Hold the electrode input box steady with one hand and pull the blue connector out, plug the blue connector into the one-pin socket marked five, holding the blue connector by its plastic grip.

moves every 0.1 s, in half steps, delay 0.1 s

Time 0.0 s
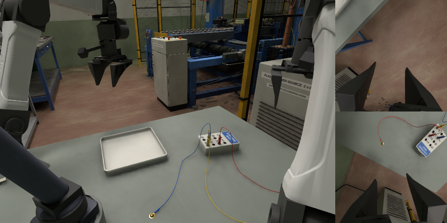C526 R571553354498600499412499548075 L442555423501600499412501547075

hold
R498500500500502500500 L506500496500498500500
R494502500500506502500 L515498491498494500500
R486506501498514506500 L537498476496486500500
R476510501499524510500 L564498456492478498500
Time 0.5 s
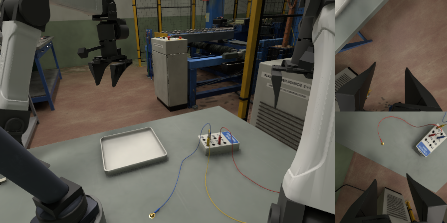C526 R571553354498600499412499548075 L443555423501600499412501547075

R462516504495536516500 L598500434488468499500
R450520507493546524500 L629500412484456497500
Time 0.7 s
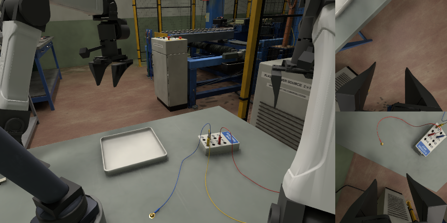C526 R571553354498600499414498550075 L445555422501600498410501544075

R440524508490554529500 L646500399480446497500
R434528508488560533500 L654502391478438497500
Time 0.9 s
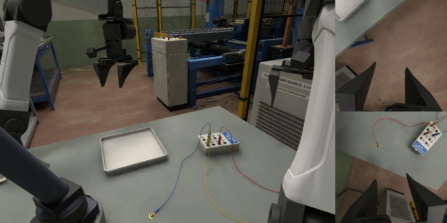C526 R569554355495600500418496557075 L452555417501600497408502540075

R428532504482562535500 L658500386476432499500
R424532505480564537500 L657498382474430502460
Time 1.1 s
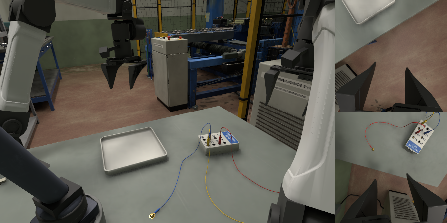C526 R566554356490599500425492565075 L462555410503600494405505531075

R426530506478566537500 L661496380474428502460
R428530510476566537500 L663496378474428504460
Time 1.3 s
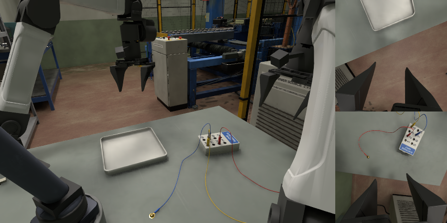C526 R562556356483599499434489575075 L472555402505599490402506518073

R431528514476566537500 L663498376474426504465
R433528516474566538500 L661502376472426506500
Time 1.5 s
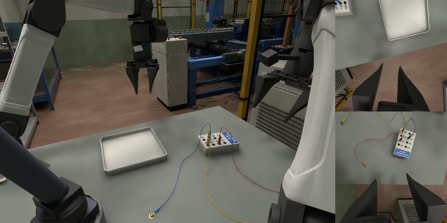C526 R557557356476597498446488583075 L483555394507599487400508505033

R437526518472564538500 L653504381472426506500
R441522522474560536500 L643504385472428506500
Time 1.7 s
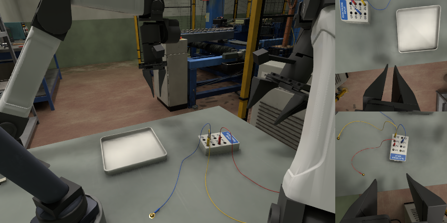C526 R554558356470595497455488588075 L492554387508598484400508495016

R447520523476554533500 L628502398474434506500
R455520521478548529500 L611498415478442505500
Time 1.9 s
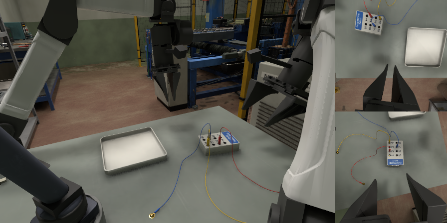C526 R549560357461592496471492595075 L504554376511597480403506478016

R463520518481540525500 L592496436482452505500
R471518518485530519500 L569498456486462503500
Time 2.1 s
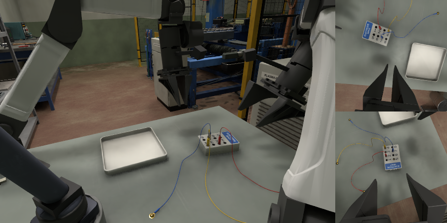C526 R546560358455589496481495598075 L512554369513596477406504466016

R479516515491522515500 L544502471488472505500
hold
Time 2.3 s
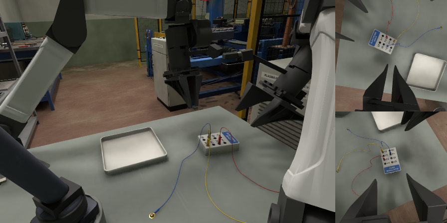C526 R544561359451587497489498599075 L518553365516596476409504458016

hold
hold
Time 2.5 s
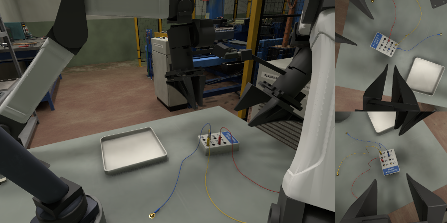C526 R544561360450586497492498600075 L519553364516596475411503454016

hold
hold
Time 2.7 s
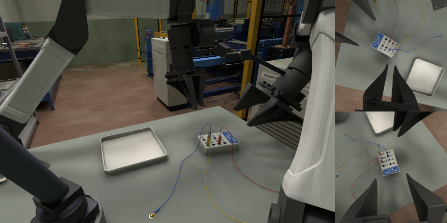C526 R543561360449586498493499600075 L520553364516596475412502452016

L507508490
R490510503496498506500 L507502488496498498500
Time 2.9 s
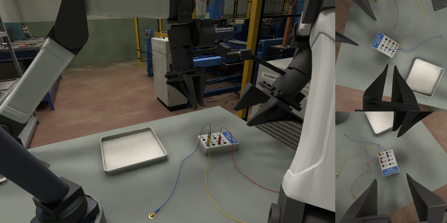C526 R543561360449586498494498600075 L520553364516596475413502451016

R486510505498492508500 L509498485498498494500
R482518503497488512500 L513512479498498492500
R478530503495486516500 L516532473498498492500
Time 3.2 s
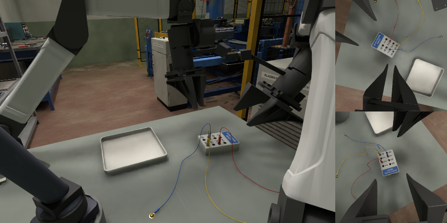C526 R543561360449586498493499600075 L520553364516595475413502451016

R476536503493484520500 L520558471496498494500
R476540503491484521500 L526574470496498494500
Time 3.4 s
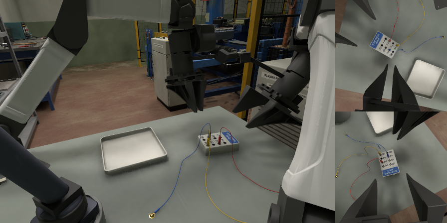C526 R542563360447585495491500600075 L520557363514596475413500451016

R476540501491484521500 L531572474
R476536499493486520500 L531568478498496492500
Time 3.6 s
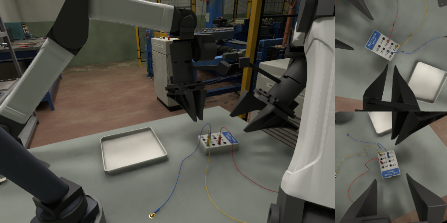C526 R541565360445583493489501599075 L520561362513596474413499451016

R478526499495488518500 L527556480498496492500
R480518499497490514500 L523544483
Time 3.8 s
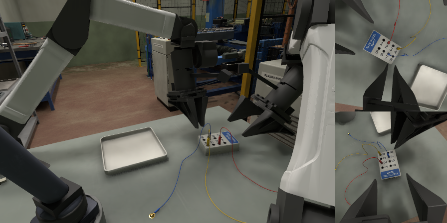C526 R540570360442581488485503599075 L521567360514595474413500450016

hold
hold
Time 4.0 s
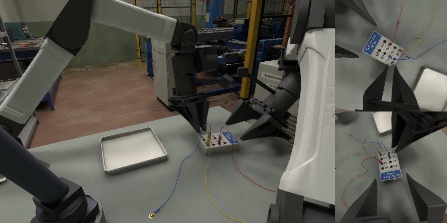C526 R539572359440579486482504598075 L522570360516595474414501450016

hold
L507518488
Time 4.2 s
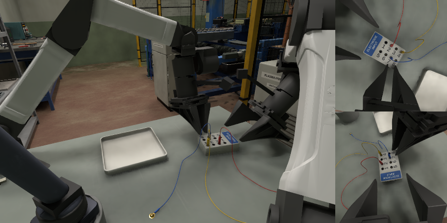C526 R539572359439578485481504598075 L523570360518595475414503449016

hold
hold
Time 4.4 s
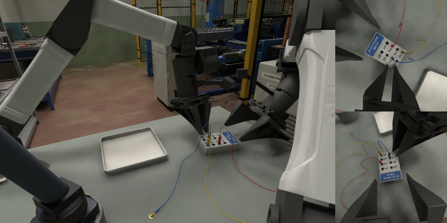C526 R538572359439578485481504598075 L524570360519595475414503449016

R488514501496502506500 L507516486
R484528499494504504500 L513512483496500500500
R480540495 L519510479496500498500
R478548493 L522508473
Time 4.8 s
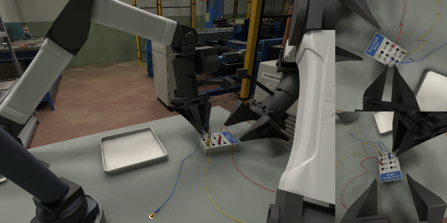C526 R538572359439578485481504598075 L524570360519595475414503449016

R480548495494504504500 L526510472500502498500
R484542501 L529512476504502498500
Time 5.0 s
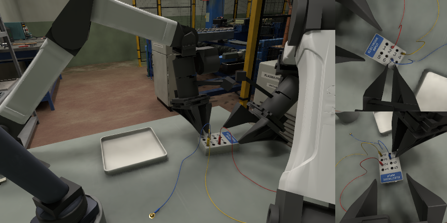C526 R537574358439578484481505598075 L524570359518595475414503449016

L527512480
L523514487504500498500
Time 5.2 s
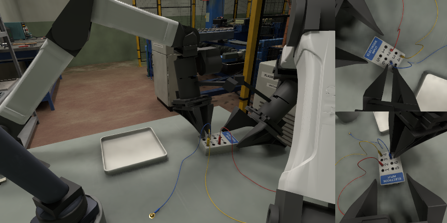C526 R536576358439577484481506598075 L525570357519595475414504450016

R490520503
R490516501
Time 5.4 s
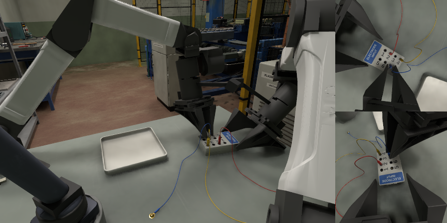C526 R537577358439578484482506598075 L526570356519595475413504451016

hold
R490514499496502504460
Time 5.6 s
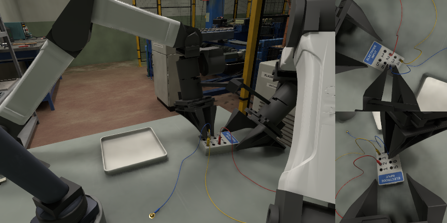C526 R537578359439578485482505598075 L526570355519595475413504451016

R490514499496502504460 L514514499
R490514501496502504460
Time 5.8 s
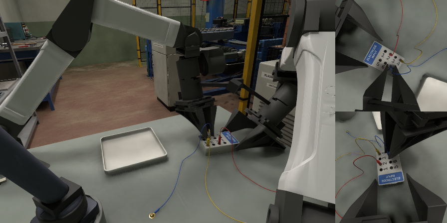C526 R537578358439578485482505598073 L526570355519595475413505450016

R490514501496502504490
R490514501496502504490
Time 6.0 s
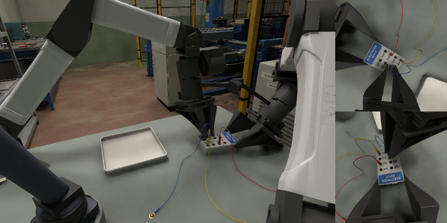C526 R537578358439578485482505598060 L526570355519595475413505450016

R490514501496502504490
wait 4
R500522500500500498500 L512512501502498500484
R510530501502498492500 L508508502
R522538505505496486500
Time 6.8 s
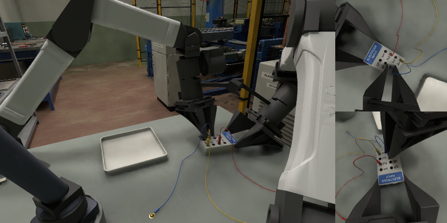C526 R537578358439578485482505598060 L526570356519595475413505450006

R534546506507494480500
R534546506507494478500
R532546506
hold
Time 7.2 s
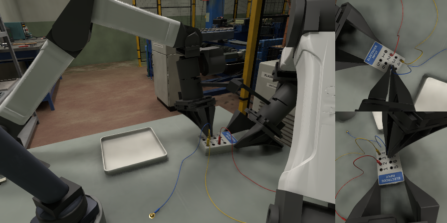C526 R537579359440579485482505598060 L527569356520595475414505450005

hold
R543566507508490471500 L504502502500500500500
R555588509510488461500 L504492502500500498500
R567610512511484453500 L506472500500500492500
R577628513511482445500 L510450497499500488500
R579630515513482443500 L514438495499502484500
L515426491497502482500
R581628515 L519416489497502478500
L523406487494502474500
L525394484494502472500
L527384482492504468500
L527384482
L527384482
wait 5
R587638517512482439500 L529380482492504468500
R595648518514480435500 L531374482492504466500
R601660520514480431500 L533368480492504464500
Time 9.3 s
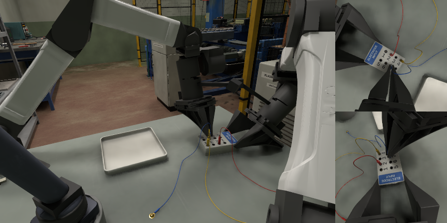C526 R538579358440579485482505598060 L527569356520595475414506450005

R609668520516478427500 L535364480492504462500
R609670522516478425500
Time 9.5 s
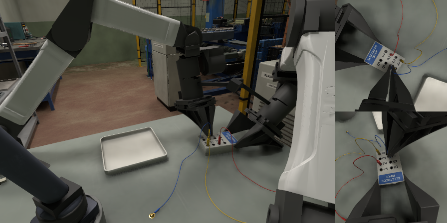C526 R538579358440579485482505598060 L527569356520595475414506450005

hold
R609670522
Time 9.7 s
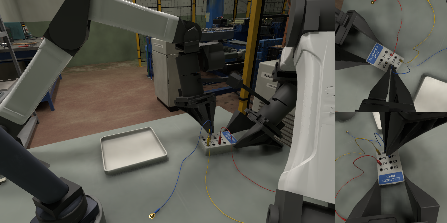C526 R538579358441579485482505598060 L528564355524594474414509450005

L517444489
hold
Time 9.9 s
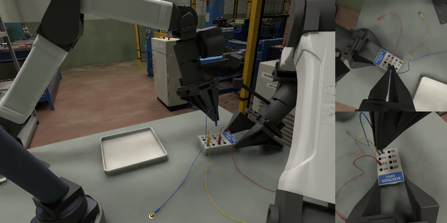C526 R538579358441579485481505598060 L530556354531591473414515451005

L512470493497502490500
hold
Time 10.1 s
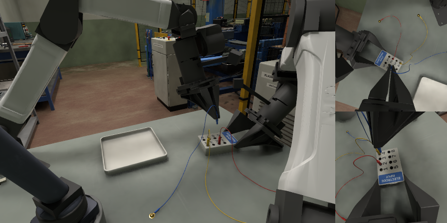C526 R538579358441579485482505598060 L530555354531591472414515451005

hold
R593646517512482437500 L504500494500502500500
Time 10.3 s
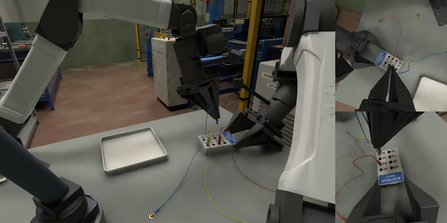C526 R538579358441579485482505598060 L530555354531591472414515451005

R579624513511484447500 L498526494503502510500
R565600508509486457500 L502542498503500514500
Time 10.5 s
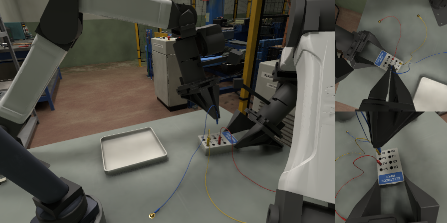C526 R538579358441579485482505598060 L530555354531591472414515451005

R548578505508490467500 L510552501505498520500
R532554502505492478500 L516566505505496522500
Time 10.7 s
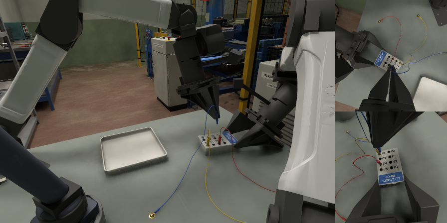C526 R538579358440579485482505598060 L530556354531591472414514451005

R520532499503496486500 L516572507505496524500
R518528497503496488500 L510568505503496524500
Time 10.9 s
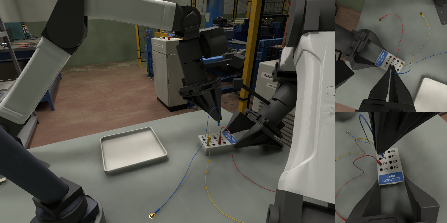C526 R538579358440579485482505598060 L532558355529592473414512451005

R518530497 L504560506503498524500
L502548506503498520500
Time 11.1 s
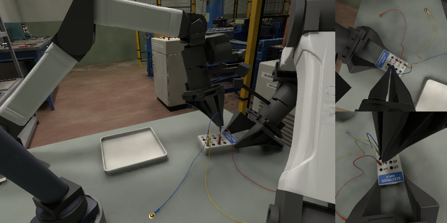C526 R537578358440578485482505598060 L533563355525593474414509450005

R518532499 L498538504
L494530500503498514500
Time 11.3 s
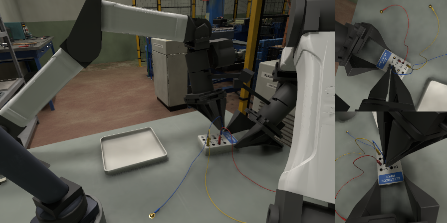C526 R537578358440578485482505598060 L534566356522594475414507450005

hold
L496520498
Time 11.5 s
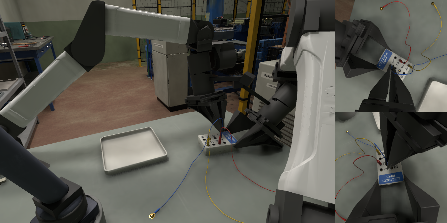C526 R537578358439578485482505598060 L534567356520595475414505450005

hold
hold
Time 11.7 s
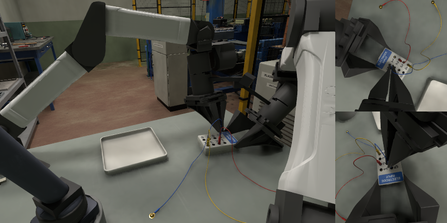C526 R537578358439578485482505598060 L534567357519595475414505450005

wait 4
L500516498498494506500
L502512500498488508500
L502512502496486508500
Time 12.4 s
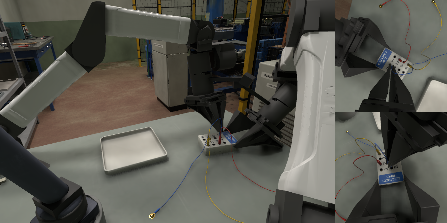C526 R537578358439578485482505598060 L534567357519595476414504450005

L502512502496486508500
L502518502498488508500
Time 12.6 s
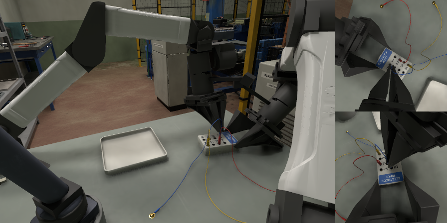C526 R537578358439578485482505598060 L534567357519595476414504448005

L502524500499492510500
L500528500
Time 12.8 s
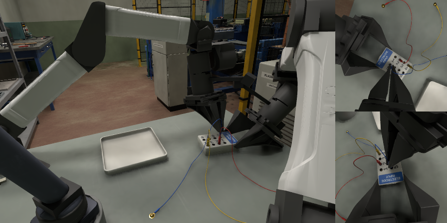C526 R537578358439578485482505598060 L534567357519595476416503446005

L500532500499496510500
hold
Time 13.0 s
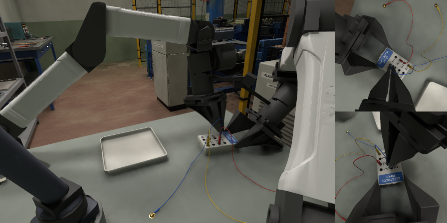C526 R537578358439578485482505598060 L534567357519595475417502445005

hold
hold
